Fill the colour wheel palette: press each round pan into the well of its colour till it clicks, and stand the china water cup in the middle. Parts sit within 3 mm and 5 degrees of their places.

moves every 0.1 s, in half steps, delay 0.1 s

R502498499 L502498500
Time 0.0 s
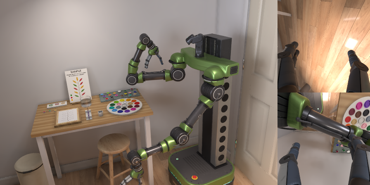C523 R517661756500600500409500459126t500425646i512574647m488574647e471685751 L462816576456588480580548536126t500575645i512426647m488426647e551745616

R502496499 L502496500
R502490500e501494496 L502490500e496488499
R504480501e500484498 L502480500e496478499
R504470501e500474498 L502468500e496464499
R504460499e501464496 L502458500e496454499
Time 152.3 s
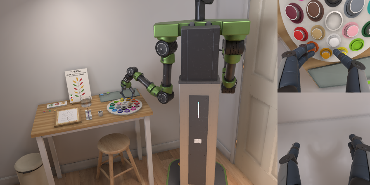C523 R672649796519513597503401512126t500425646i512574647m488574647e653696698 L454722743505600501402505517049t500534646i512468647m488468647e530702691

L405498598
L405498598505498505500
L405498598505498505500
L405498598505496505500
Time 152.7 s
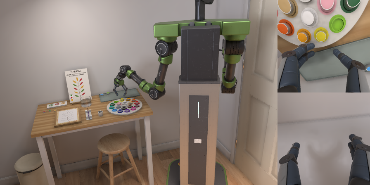C523 R672649796519513597503401512126t500425646i512574647m488574647e653696697 L438722760503600503401503515049t500534646i512468647m488468647e515697704

L405496598505496505500
L406496596505496505500
L406496596504498507500
L410500593
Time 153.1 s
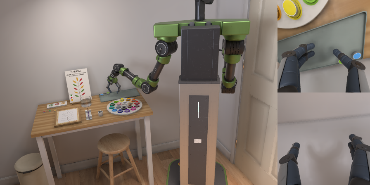C523 R672649796519513597503401512126t500425646i512574647m488574647e653696697 L421722777501600505401500513049t500534646i512468647m488468647e501689717

L418504587503498505500
L433514570503498505500
L453526548
L473530526
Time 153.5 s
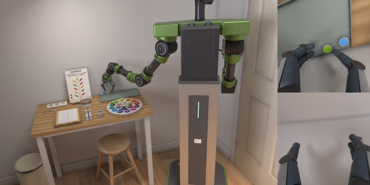C523 R672649796519513597503401512126t500425646i512574647m488574647e653696697 L408724790499600506401498512049t500534646i512468647m488468647e491678727

L489528512
L498518501
hold
hold
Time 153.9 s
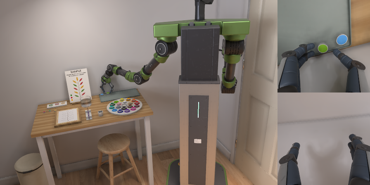C523 R672649796519513597503401512126t500425646i512574647m488574647e653696697 L407728792498600506401497512049t500534646i512468647m488468647e490677728

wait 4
L500496498
hold
hold
L502510499t500491500i500508500m500508500
L502520499t500488500i500512500m500512500
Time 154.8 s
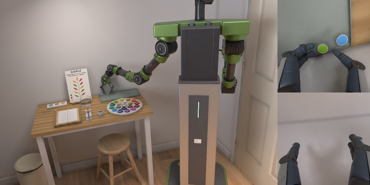C523 R672649796519513597503401512126t500425646i512574647m488574647e653696697 L407729792498600507401497512045t500532646i512470647m488470647e490677728

L504522499t500488500i500512500m500512500
L502512499t500498500i500501500m500502500
Lt500493498i500504499m500505499
Lt500489496i500508497m500508497
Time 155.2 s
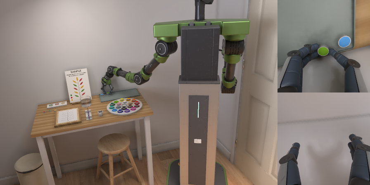C523 R672649796519513597503401512126t500425646i512574647m488574647e653696697 L407732792498600506401497512026t500522645i512478646m488479647e490677728

Lt500486495i500511497m500511497
Lt500489496
hold
hold
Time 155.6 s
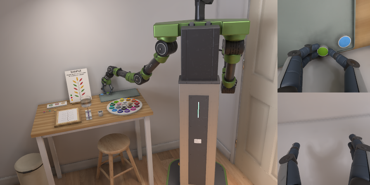C523 R672649796519513597503401512126t500425646i512574647m488574647e653696697 L407732792498600506401497512022t500519644i512481646m488480646e490677728

Lm500510497
L502494499
L502486499
L503472497
L505454489
L510442476
